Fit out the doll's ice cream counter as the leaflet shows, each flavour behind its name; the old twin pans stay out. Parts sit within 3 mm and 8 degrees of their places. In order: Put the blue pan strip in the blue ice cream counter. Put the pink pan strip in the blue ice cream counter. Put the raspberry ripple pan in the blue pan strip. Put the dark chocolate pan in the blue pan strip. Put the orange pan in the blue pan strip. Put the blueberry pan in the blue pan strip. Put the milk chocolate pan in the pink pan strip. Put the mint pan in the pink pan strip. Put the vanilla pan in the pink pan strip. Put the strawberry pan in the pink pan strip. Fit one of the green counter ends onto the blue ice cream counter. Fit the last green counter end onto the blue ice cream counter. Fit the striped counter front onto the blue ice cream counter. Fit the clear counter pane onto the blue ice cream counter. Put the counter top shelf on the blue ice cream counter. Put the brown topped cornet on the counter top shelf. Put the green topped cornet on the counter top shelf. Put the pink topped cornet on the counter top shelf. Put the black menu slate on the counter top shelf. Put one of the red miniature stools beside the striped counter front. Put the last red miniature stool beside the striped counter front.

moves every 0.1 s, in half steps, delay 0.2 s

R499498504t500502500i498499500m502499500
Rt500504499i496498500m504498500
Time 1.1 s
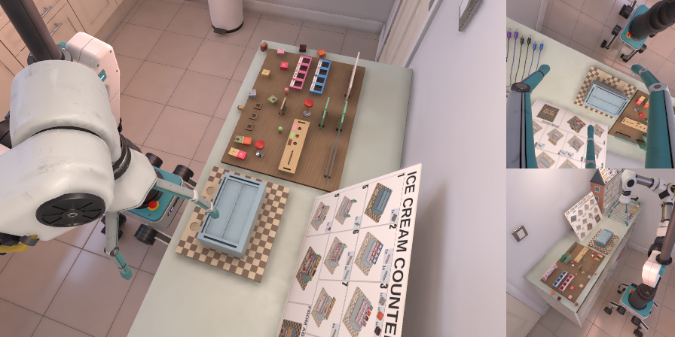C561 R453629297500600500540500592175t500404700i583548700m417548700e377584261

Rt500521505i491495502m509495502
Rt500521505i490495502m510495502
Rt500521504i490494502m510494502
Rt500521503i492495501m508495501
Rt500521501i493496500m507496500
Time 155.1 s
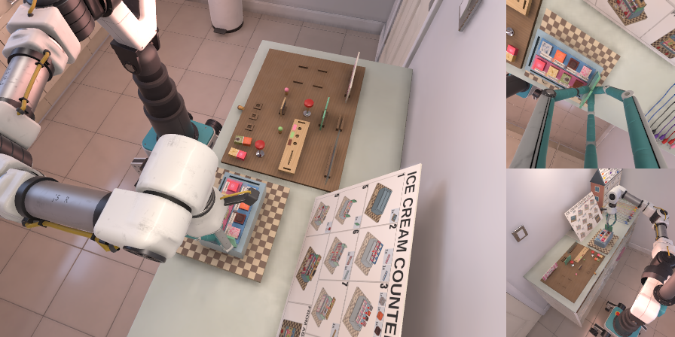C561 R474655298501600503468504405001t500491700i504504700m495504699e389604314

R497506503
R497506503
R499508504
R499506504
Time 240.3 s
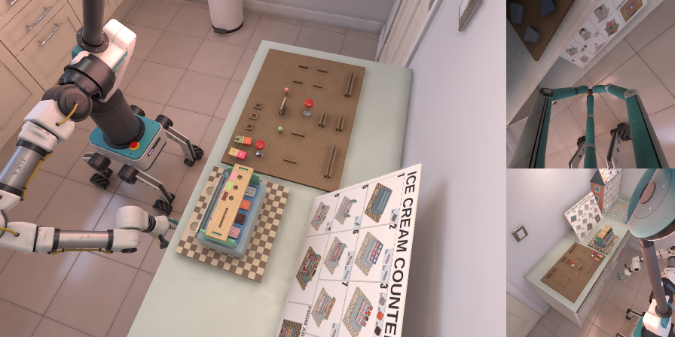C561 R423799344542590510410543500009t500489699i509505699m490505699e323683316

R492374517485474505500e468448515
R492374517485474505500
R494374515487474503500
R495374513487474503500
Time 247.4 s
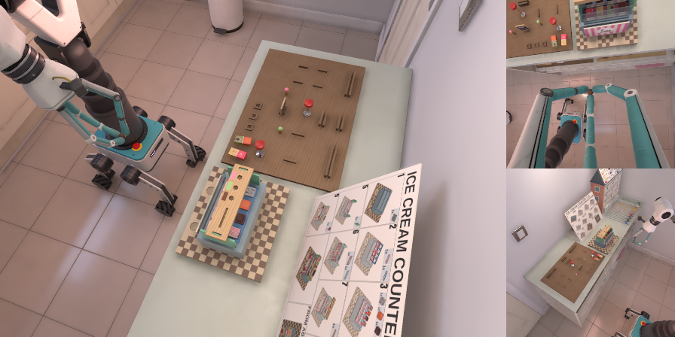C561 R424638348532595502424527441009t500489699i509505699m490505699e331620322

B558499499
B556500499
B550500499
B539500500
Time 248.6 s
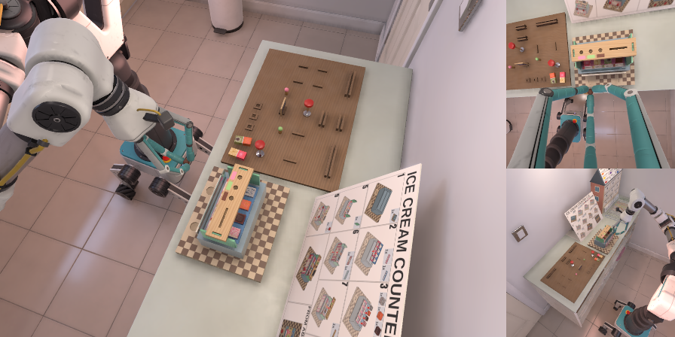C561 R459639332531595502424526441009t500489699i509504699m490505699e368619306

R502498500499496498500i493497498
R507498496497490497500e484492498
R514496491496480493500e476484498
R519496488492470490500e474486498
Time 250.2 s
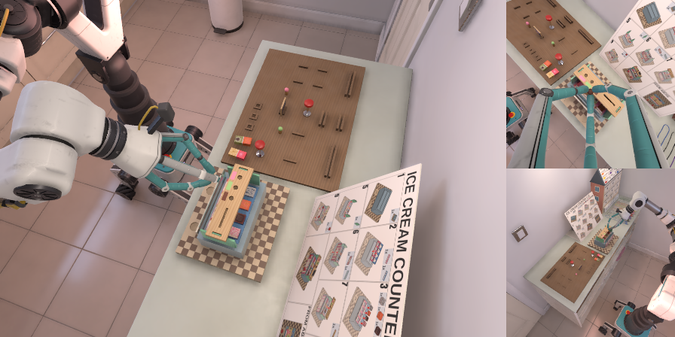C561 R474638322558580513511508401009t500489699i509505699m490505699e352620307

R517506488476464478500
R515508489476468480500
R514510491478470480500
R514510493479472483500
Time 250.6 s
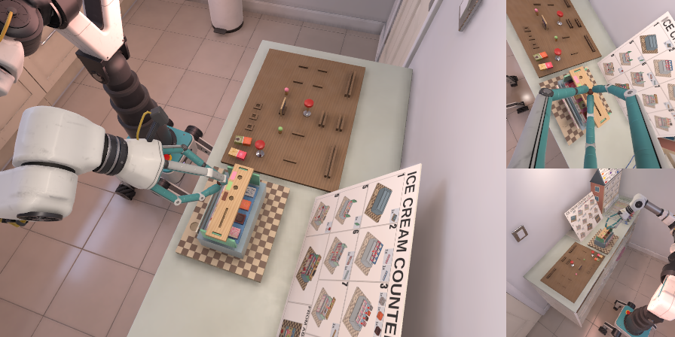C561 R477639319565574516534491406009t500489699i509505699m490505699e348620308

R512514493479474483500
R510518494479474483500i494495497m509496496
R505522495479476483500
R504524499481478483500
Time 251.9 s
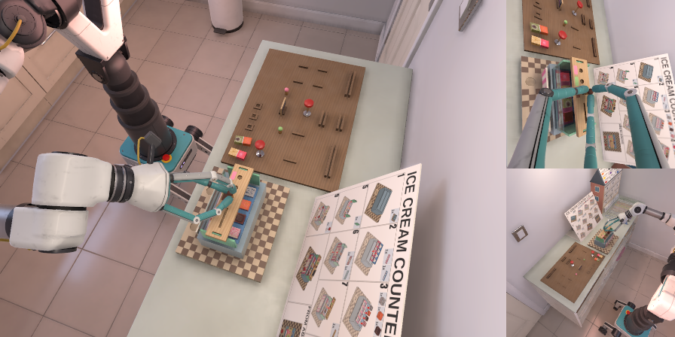C561 R481647317573565520554463424009t500489699i509504699m491505699e341619309

R499498504
R499500504
R499502506i492498498
R499504504
R499504504
R499506504
R501504504
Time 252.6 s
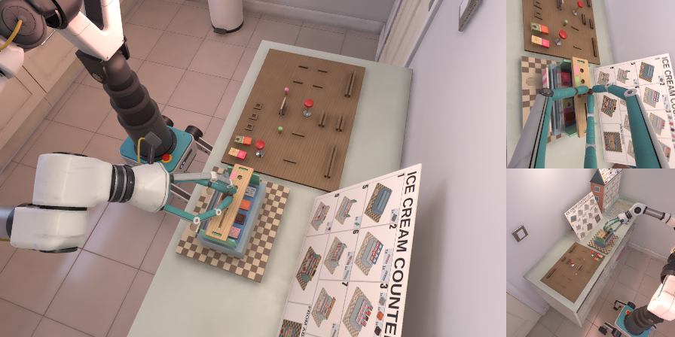C561 R481648318573565520554463424009t500489699i509505699m490505699e340618309

R501504502
R501502502
R500502502
hold
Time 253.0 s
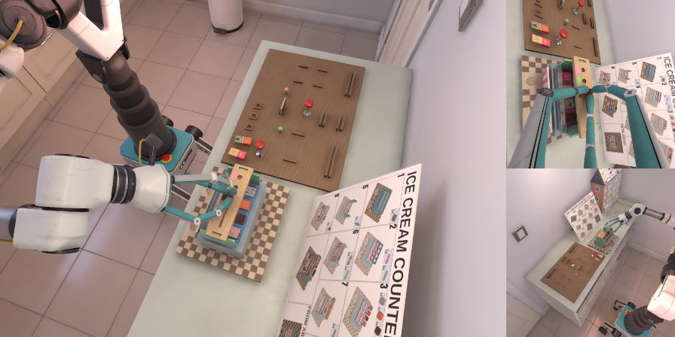C561 R481649318573565520554463424009t500489699i509505699m490505699e340619309

hold
Ri493496497
hold
hold
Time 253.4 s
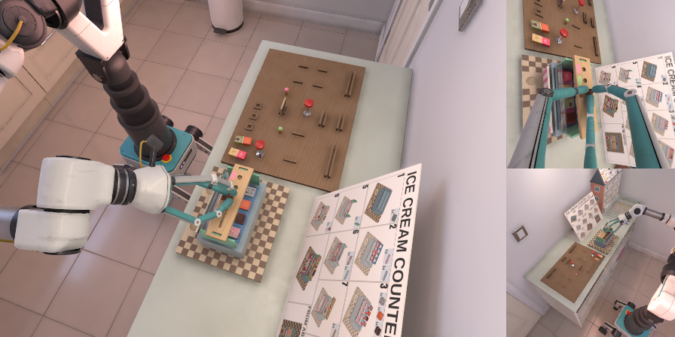C561 R481650317573565520554463424009t500489699i509505699m490505699e340618309

Rt500503499i496498499m503497499
Rt500501500i500501500m500500501
Rt500499500i501501500m499501500
Rt500498500i502501500m499501500
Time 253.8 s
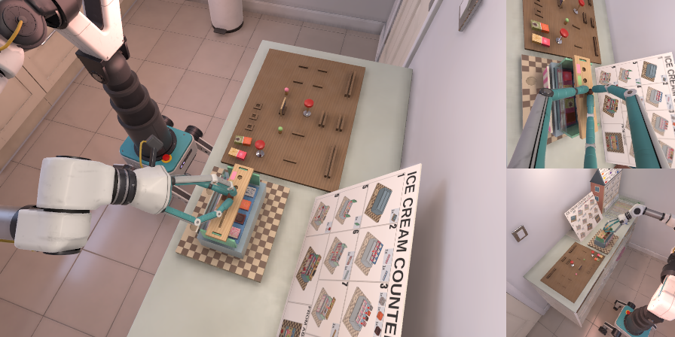C561 R481650317573565520554463424009t500489699i509505699m490505699e340618309

Rt500497500i502501500m498501499
Ri502501500
Rt500498500i503502500
Rm499501501
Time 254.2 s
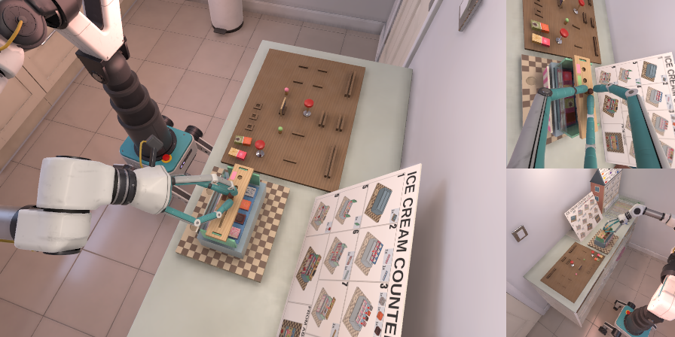C561 R481650317573565520554463424014t500486699i511507700m488507699e340618309

Rt500499500m499501501
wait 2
R492490500500500502500t500499501
R480480497499502504500
R462460497500504508500
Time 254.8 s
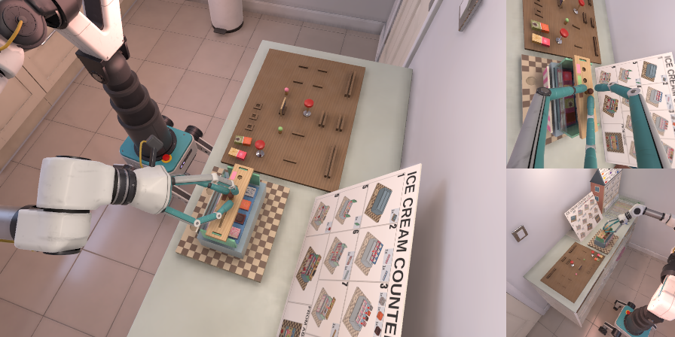C561 R481650317573565520554463424019t500485699i514508700m486508700e340618309

R448444502502504511500
R451438515503506515500
R463448534502506517500
R490468559504508519500
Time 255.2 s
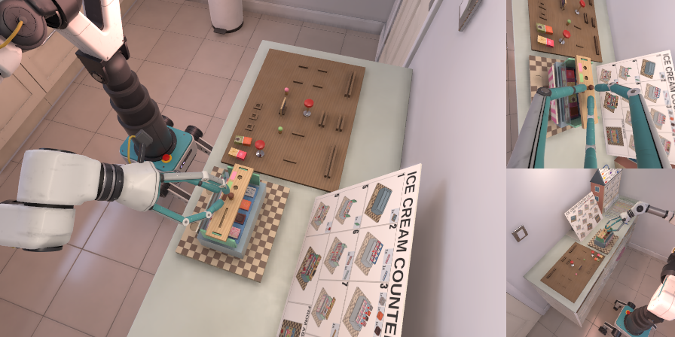C561 R475645317571568519554466423019t500484700i514508700m486508700e336611310

R514488577505510524500
R539506594506514528500
R558516600504516534500
R570524605501518537500
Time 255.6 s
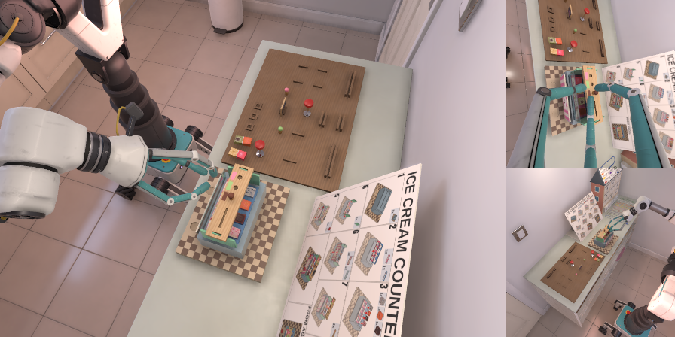C561 R471639327562576518553475419019t500484700i514508700m486508700e349622308

R574528604499520539500
R574532602499522539500
R573536600499524539500e664492537
R573540598497524536500e645464539
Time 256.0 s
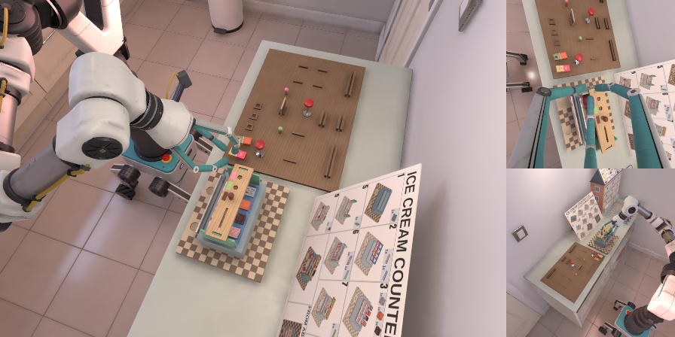C561 R483645344546588513548488413019t500484700i514508700m486508700e384629310

R574542596497524536500e632444542
R572546593496522534500e624434548
R573550591494522534500e621444560
R572558593495522532500e617456571
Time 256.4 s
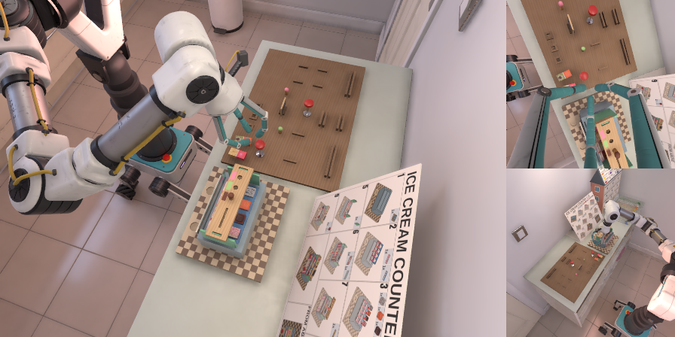C561 R493652358528596508538496408019t500484700i514508700m486508700e404624315

R569564590493520527500e609472579
R560570578495518521500e589490575
R547570561494514517500e567512565
R528560538
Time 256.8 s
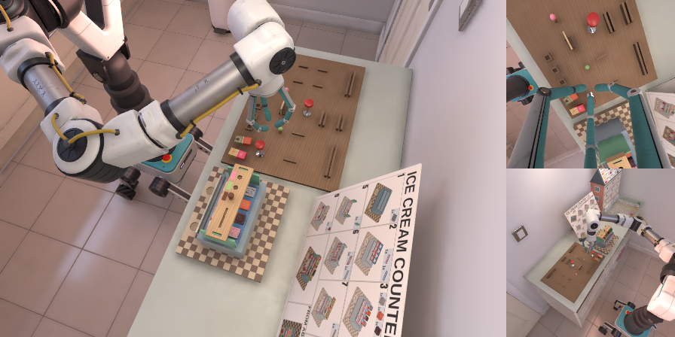C561 R505663374508600502526500403019t500484700i514508700m486508700e426615328

R512546519499504506500
R502524509
hold
R499500504
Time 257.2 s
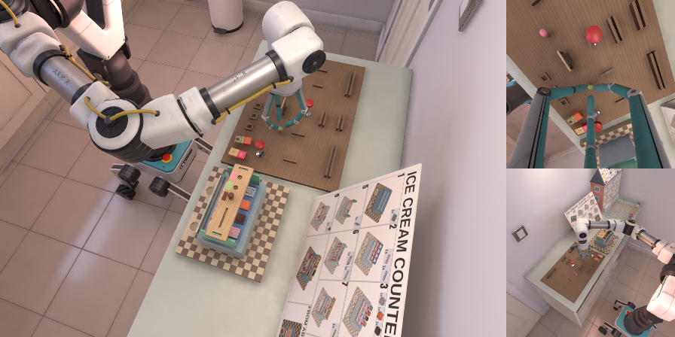C561 R511674381500600499520500402019t500484700i514508700m486508700e435617337

hold
hold
Re499488498
Re498466493
Re496446491
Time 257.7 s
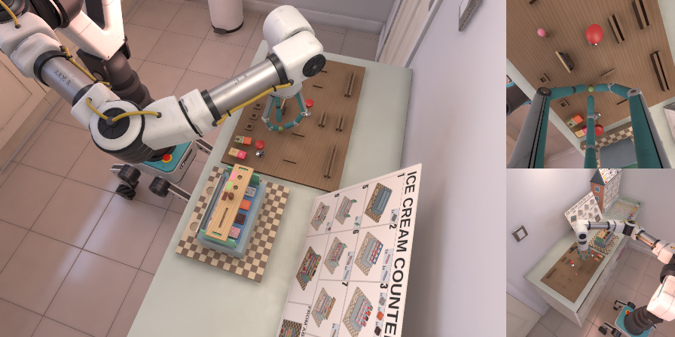C561 R511675382499600500519500402019t500484700i514508700m486508700e436618337

Re496436491
Re497432495
Re495430497
Re496430501
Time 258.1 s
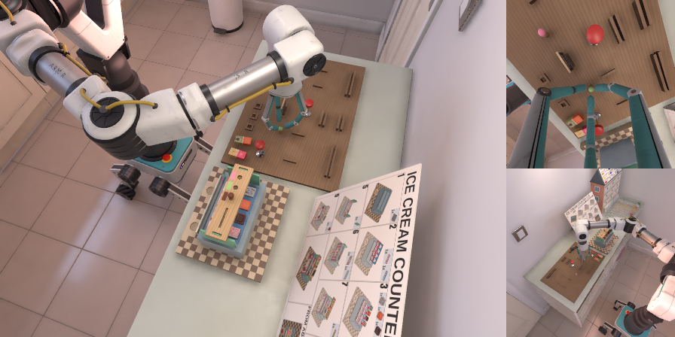C561 R511676382500600500520500402019t500484700i514508700m486508700e435607336

Re499436506
Re500434510
Re502450511
hold
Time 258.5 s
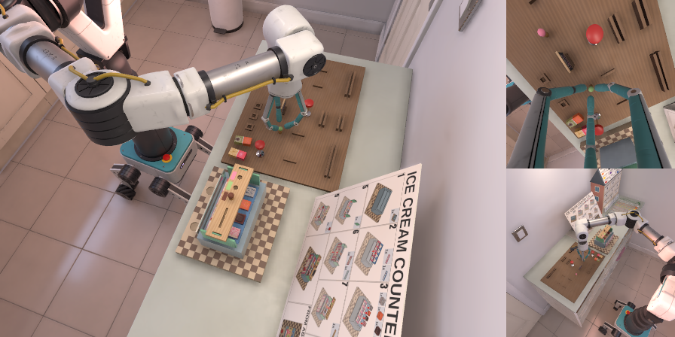C561 R511676382499600500519500402019t500484700i514508700m486508700e435594337

hold
hold
hold
R499508504t500498500i502501500m497501500
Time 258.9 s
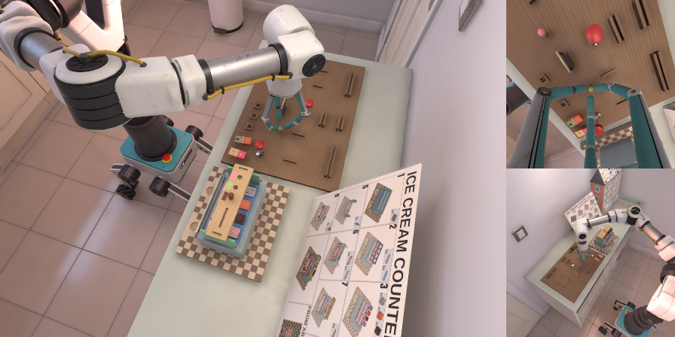C561 R511675381499600500519500402019t500484700i514508700m486508700e435590338

R497518503500500498500
R498522501i502501500m498501500
R498520501
hold
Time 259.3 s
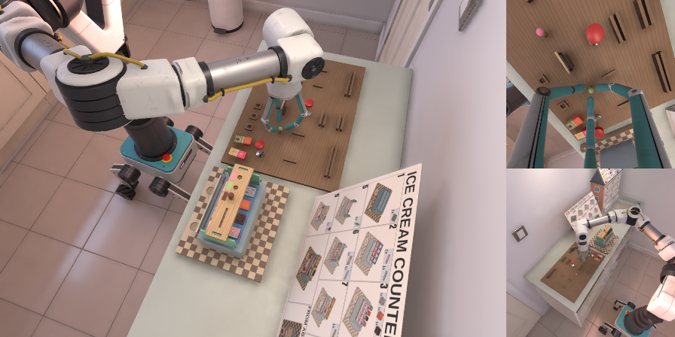C561 R511678382500600500519500402024t500482700i516509700m484509700e435591337

R499504504
hold
hold
Rt500506500i495497500m505498500
hold
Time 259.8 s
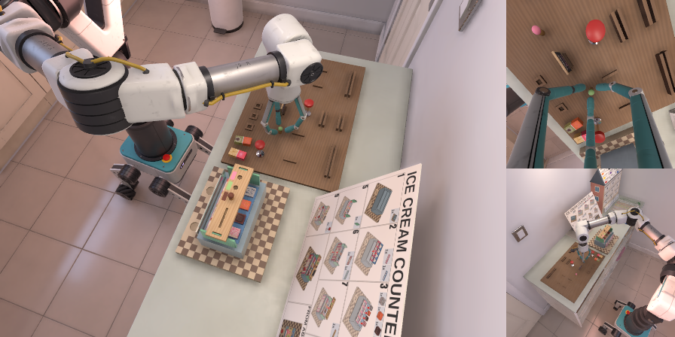C561 R511680382500600500519500402024t500482700i516509700m484509700e435593337

Rt500506500m505497500
Rt500505500i495497500m504497500
Rt500504499i497498499m503498499
Rt500507497i491495497m508495497
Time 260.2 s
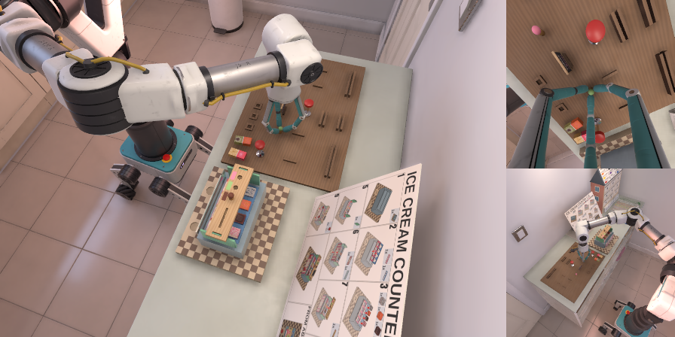C561 R511680382500600500519500402012t500488700i511507700m489507700e435593337

Rt500507497i491495496m509495496
hold
hold
R498488501
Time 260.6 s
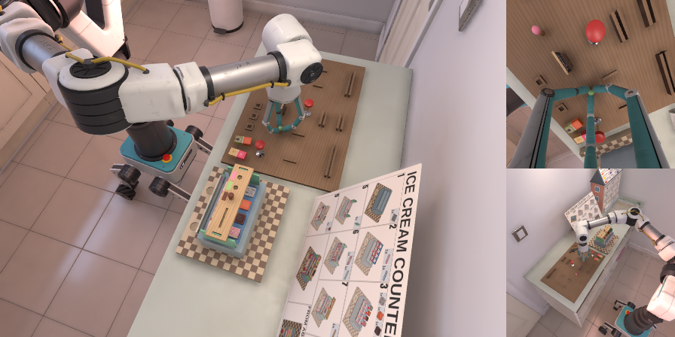C561 R511680382500600500519500402008t500491699i509506699m490506699e435593337

R498474500500502500500
R492450490500506500500
R485430476500510500500
R473414448500516500500
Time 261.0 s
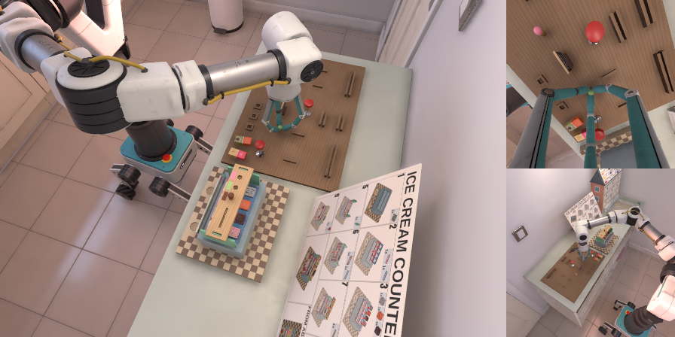C561 R511677381500600500519500402008t500491699i509506699m490506699e434592337

R462408425500520500500
R454412407500526500500e431460453
R450418400500530502500
R449426395500532502500
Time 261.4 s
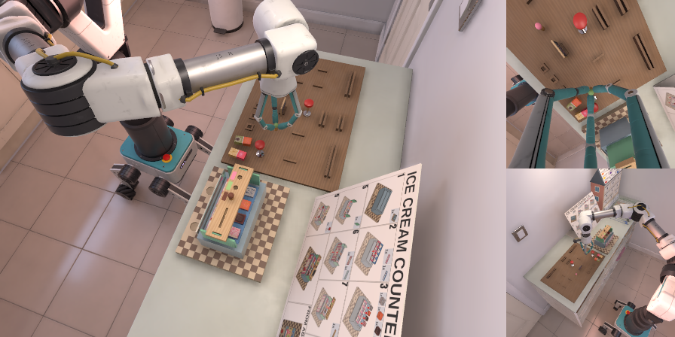C561 R506663371501600500509500400008t500491699i509506699m490506699e428586332

R447430393500532502500
R446436389500532502500
R444438388500530502500
R443448386500528502500e428492466
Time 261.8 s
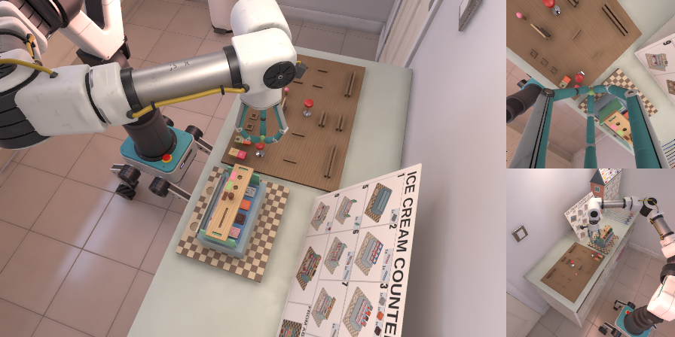C561 R496649350500600501487501401008t500491699i509506699m490506699e411580322

R446460390500526502500e433492472
R452484406500520502500
R464506428498516500500
R477524458
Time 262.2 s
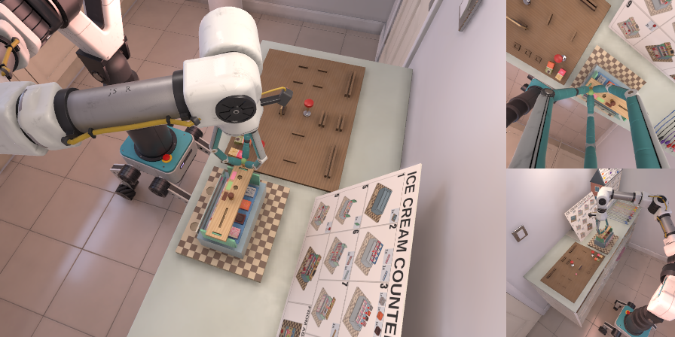C561 R487642330500600501472501404008t500491699i509506699m490506699e399578316

R490530481
R497520497500502502500
hold
hold
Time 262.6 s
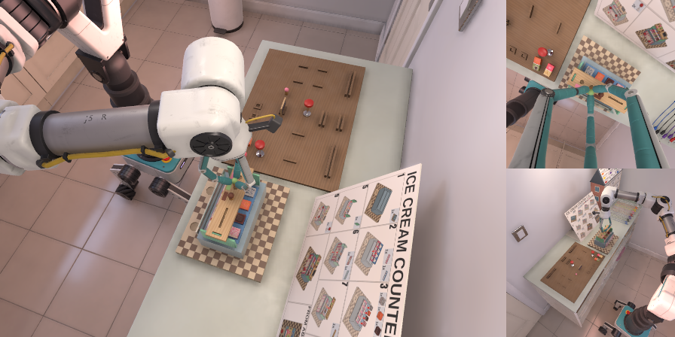C561 R484646324500600501468501405008t500491699i509506699m490506699e395581314

hold
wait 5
R499500504
R500502502
R500504502
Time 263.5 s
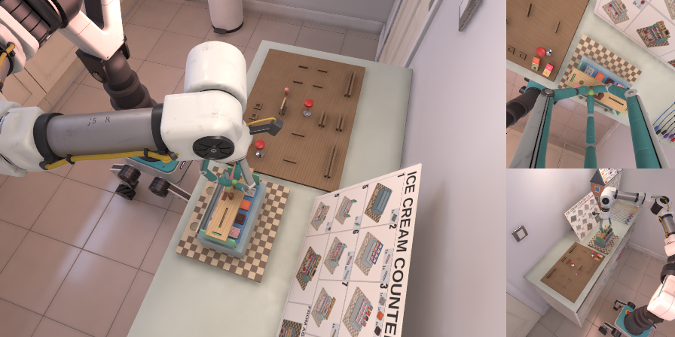C561 R484647324499600501467501405008t500491699i509506699m490506699e396581314

R500502502
R499504504
R499506504
R499506504
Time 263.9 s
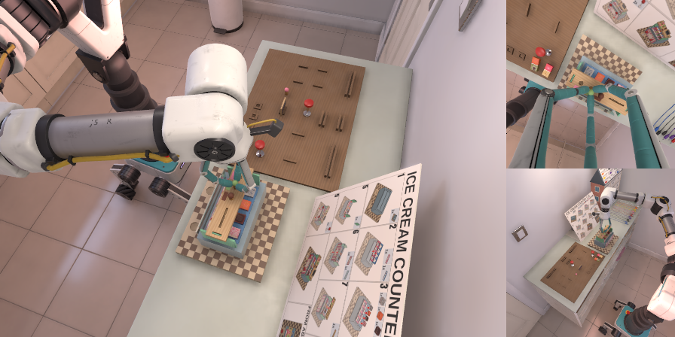C561 R484648324499600501467501405008t500491699i509506699m490506699e396582314

hold
R497502503
R497502503
hold
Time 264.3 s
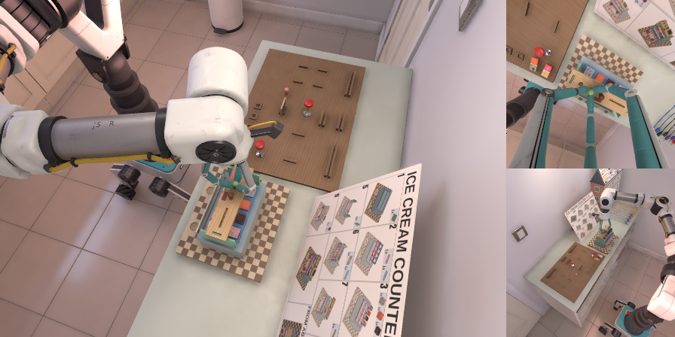C561 R484649324499600501467500405008t500491699i509506699m490506699e396582314

Rt500505498i492494496m509496496
hold
hold
hold
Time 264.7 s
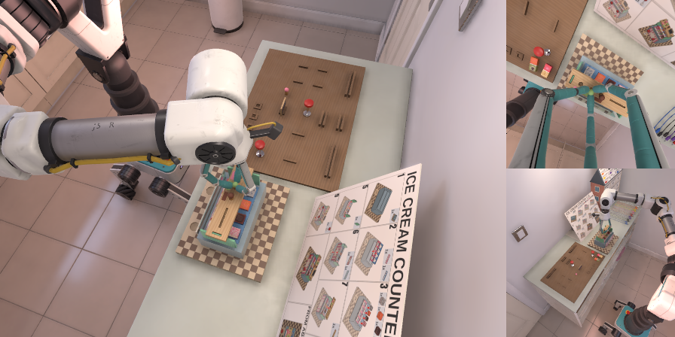C561 R484650324499600501467500405008t500490699i509506699m490506699e396582314

Rt500504499i493497498m506497498
Rt500501499i498499499m502499499
Rt500499500i501500500m499500500
Rt500499500i501500500m499501500
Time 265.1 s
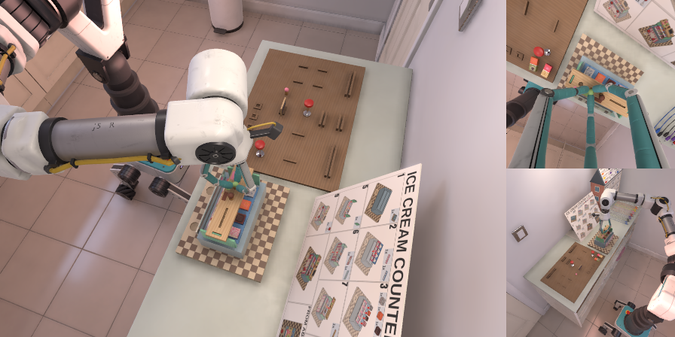C561 R484650324499600501467501405008t500490699i510505699m491506699e396582314

Rt500498500i502501500m499501500
Rt500497500i502501500m498501500
Ri502501500m498501500
Rt500497500
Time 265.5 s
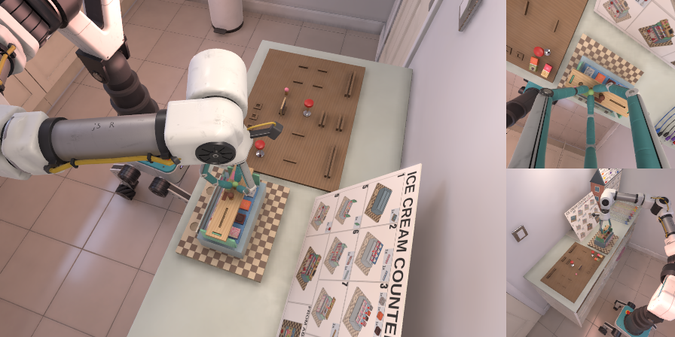C561 R484650324499600501467501405013t500488699i512506699m489507699e396582314

Ri501501500m499501500
hold
Rm499500500
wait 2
R499486504t500497500i502502500m497502500
R502474509
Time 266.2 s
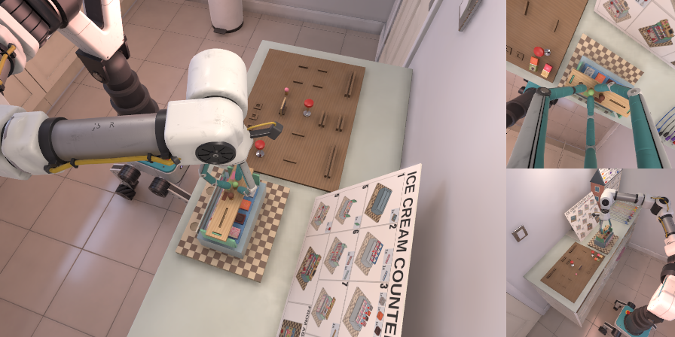C561 R484650324499600501467501405019t500484699i514508699m486508699e396582314

R508462529
R516460553i501500500
R529472587
R541490615e555484529
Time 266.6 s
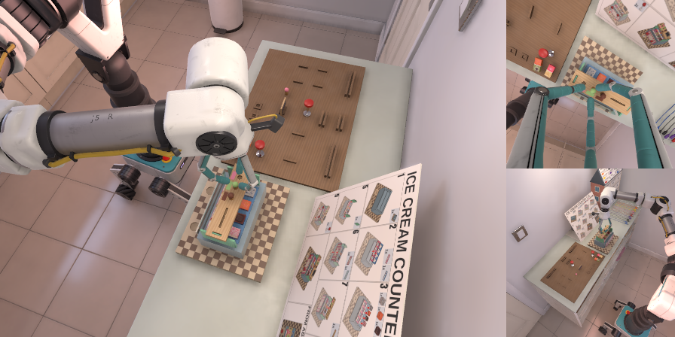C561 R485646327499600501467501406025t500481699i516509699m484510699e396581315

R545506632e563484536
R546516636
R545522638500500498500
R546528636
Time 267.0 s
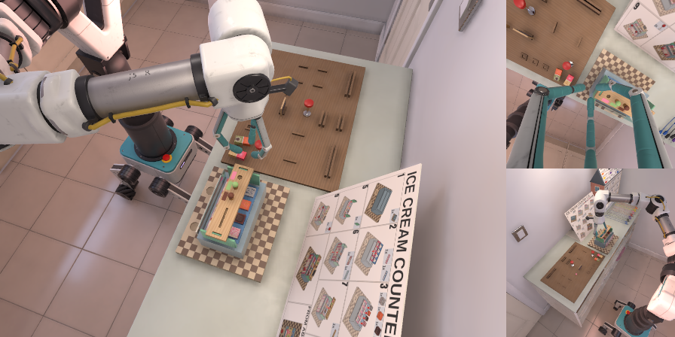C561 R492644346499600500467500405025t500481699i516509699m484510699e405577320

R546532634
R546532634
R544536634e581510565
R544538634e578508570
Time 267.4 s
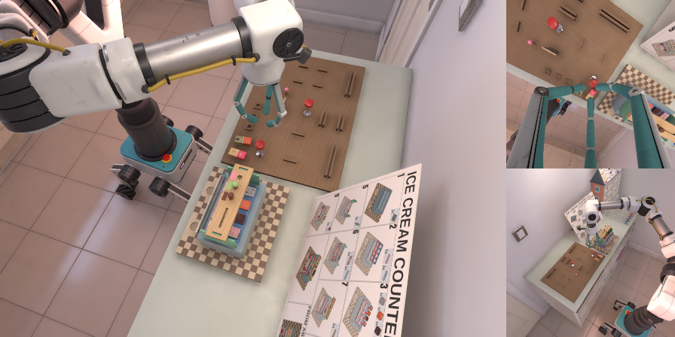C561 R501651372500600500467500405025t500481699i516509699m483510699e423578331

R543542631499500498500
R543546631
R543552630
R541558623
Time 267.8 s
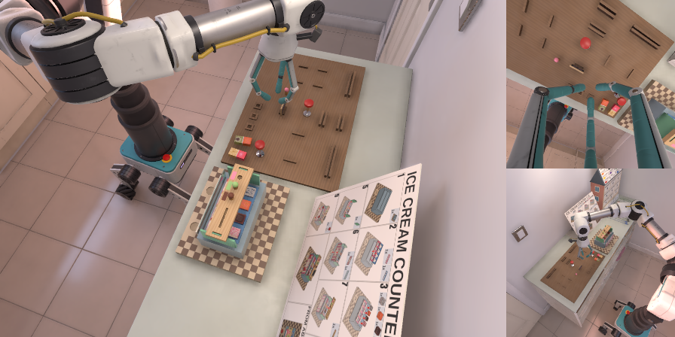C561 R508657392500600500467500406025t500481699i516509699m483510699e433578341

R535566605
R528568583
R515558551
R506544526
